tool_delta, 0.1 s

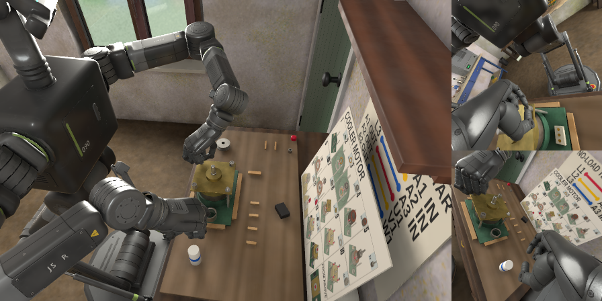R -102 580 334, 0 100 0, 89 1 45, 9, tips 17 30 106, 18 65 108, 6 43 74, -10 40 66, -21 39 59. L -96 640 597, 4 99 -11, 94 1 35, 3, tips 18 -33 107, 18 -57 108, 6 -45 62, -10 -42 56, -22 -42 51. Base. Camera 744, -2 70 71, 100 3 0

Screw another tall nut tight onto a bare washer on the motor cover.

R500500500500500500501t500500500i501501500m500500500r500500500l500500500 L500500501502500517497t500493497i501508495m500500500r500500500l500500500 B500500500
